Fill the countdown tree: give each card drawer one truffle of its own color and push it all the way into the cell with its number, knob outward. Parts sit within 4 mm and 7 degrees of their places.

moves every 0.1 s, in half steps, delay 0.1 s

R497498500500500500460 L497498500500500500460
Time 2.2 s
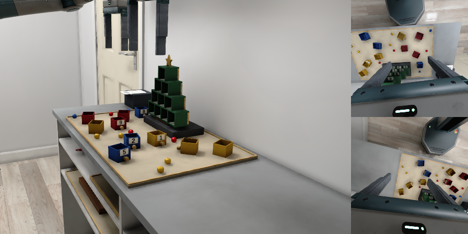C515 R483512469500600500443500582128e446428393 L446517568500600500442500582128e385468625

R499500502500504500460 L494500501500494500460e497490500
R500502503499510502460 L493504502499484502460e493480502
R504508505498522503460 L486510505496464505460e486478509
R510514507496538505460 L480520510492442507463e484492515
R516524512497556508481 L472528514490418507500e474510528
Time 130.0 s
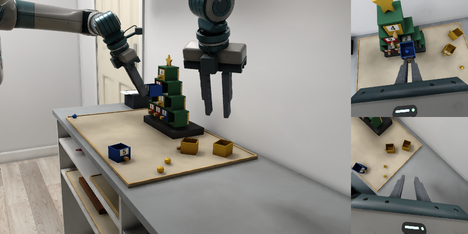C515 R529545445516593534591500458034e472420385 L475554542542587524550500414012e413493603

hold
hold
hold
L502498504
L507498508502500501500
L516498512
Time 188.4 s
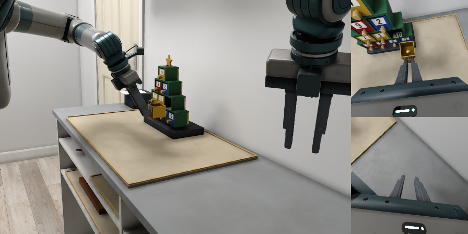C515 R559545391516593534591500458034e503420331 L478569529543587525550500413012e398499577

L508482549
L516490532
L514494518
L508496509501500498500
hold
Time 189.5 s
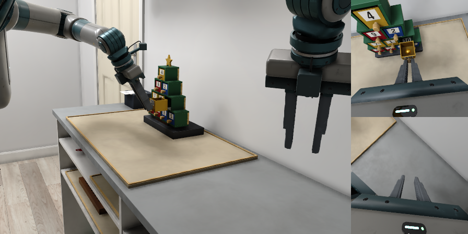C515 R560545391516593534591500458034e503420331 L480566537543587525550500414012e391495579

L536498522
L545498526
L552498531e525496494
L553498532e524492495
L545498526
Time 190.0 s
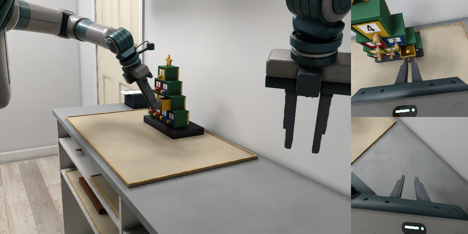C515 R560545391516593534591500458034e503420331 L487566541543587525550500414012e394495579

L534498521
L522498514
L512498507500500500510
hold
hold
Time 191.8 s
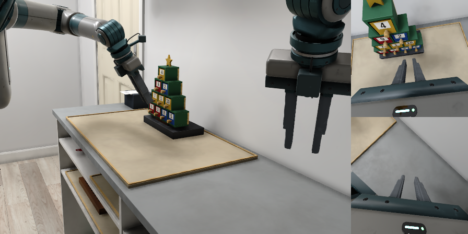C515 R559545391516593534591500458034e503420331 L477558539544587525550500413022e386490580

L446470489499500502520
hold
hold
hold
hold
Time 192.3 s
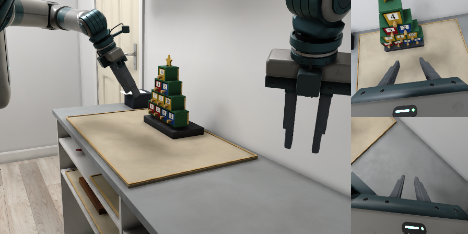C515 R560545391516593534591500458034e503420331 L466553536543587524550499413071e378487582

hold
hold
hold
hold
hold
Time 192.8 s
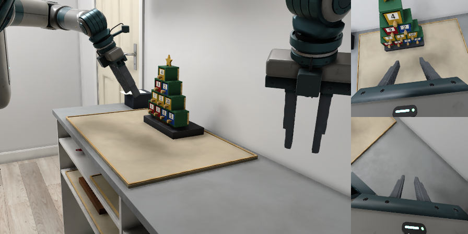C515 R560545391516593534591500458034e503420331 L465552536543587524550499414071e378487582

hold
hold
hold
hold
hold
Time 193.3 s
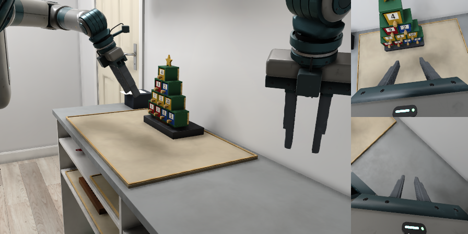C515 R560545391516593534591500458034e503420331 L465552536543587524550499414071e378487582

done
